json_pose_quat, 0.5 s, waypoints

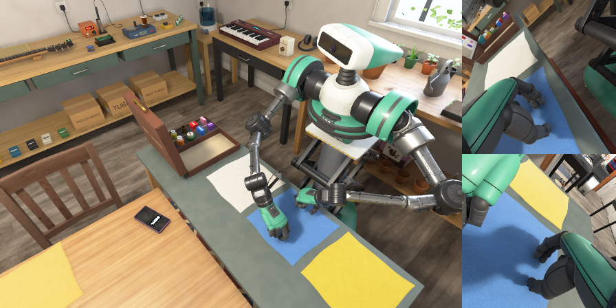R 543 134 795, 1 0 -100, 1 100 0, 34, tips 15 22 124, 24 71 125, 6 71 125, -10 40 66, -21 39 60. L 378 140 795, 0 0 -100, 1 100 0, 34, tips 15 -23 125, 24 -71 125, 7 -72 125, -10 -40 66, -21 -39 59. Base. Camera 1002 489 1717, -44 -58 -68, -78 63 -4
{"right": {"position": [0.543, 0.134, 0.795], "rotation": [0.003, 0.005, 1.000, 0.001], "gripper": 0.034, "thumb": [0.015, 0.022, 0.124], "index": [0.024, 0.071, 0.125], "middle": [0.006, 0.071, 0.125], "ring": [-0.010, 0.040, 0.066], "little": [-0.021, 0.039, 0.060]}, "left": {"position": [0.378, 0.140, 0.795], "rotation": [0.001, -0.006, -1.000, 0.001], "gripper": 0.034, "thumb": [0.015, -0.023, 0.125], "index": [0.024, -0.071, 0.125], "middle": [0.007, -0.072, 0.125], "ring": [-0.010, -0.040, 0.066], "little": [-0.021, -0.039, 0.059]}, "base": [0.000, 0.000, 0.000]}

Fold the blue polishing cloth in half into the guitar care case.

{"right": {"position": [0.543, 0.134, 0.791], "rotation": [0.002, 0.005, 1.000, -0.012], "gripper": 0.004, "thumb": [0.016, 0.036, 0.121], "index": [0.023, 0.065, 0.124], "middle": [0.006, 0.063, 0.123], "ring": [-0.010, 0.040, 0.064], "little": [-0.021, 0.039, 0.058]}, "left": {"position": [0.379, 0.140, 0.792], "rotation": [0.002, -0.006, -1.000, -0.006], "gripper": 0.012, "thumb": [0.016, -0.039, 0.121], "index": [0.023, -0.064, 0.124], "middle": [0.006, -0.066, 0.124], "ring": [-0.010, -0.040, 0.063], "little": [-0.021, -0.039, 0.057]}}
